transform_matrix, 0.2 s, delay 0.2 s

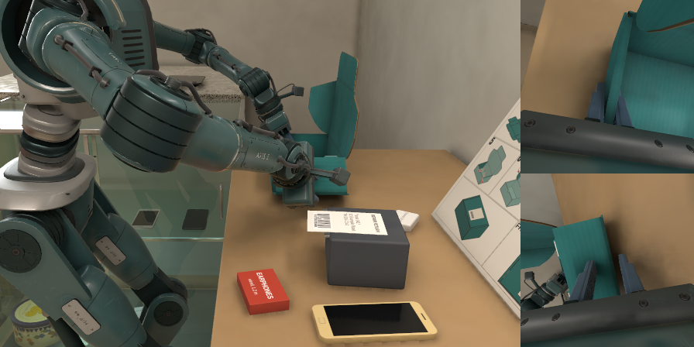R 460 -114 865, 43 73 -53, -6 -57 -82, 34. L 486 199 844, 53 -4 -85, -9 -100 0, 9. Base. Camera 260 -1001 1204, 10 94 -32, 99 -11 1
right matrix: 0.900 -0.063 0.431 0.460 -0.388 -0.566 0.728 -0.114 0.198 -0.822 -0.534 0.865; gripper: 0.034
left matrix: 0.844 -0.087 0.529 0.486 -0.076 -0.996 -0.042 0.199 0.530 -0.004 -0.848 0.844; gripper: 0.009
base: 0.000 0.000 0.000

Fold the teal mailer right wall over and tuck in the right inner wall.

right matrix: 0.899 -0.069 0.432 0.464 -0.392 -0.564 0.726 -0.080 0.194 -0.823 -0.535 0.889; gripper: 0.044
left matrix: 0.845 -0.091 0.527 0.485 -0.080 -0.996 -0.044 0.200 0.528 -0.005 -0.849 0.831; gripper: 0.006
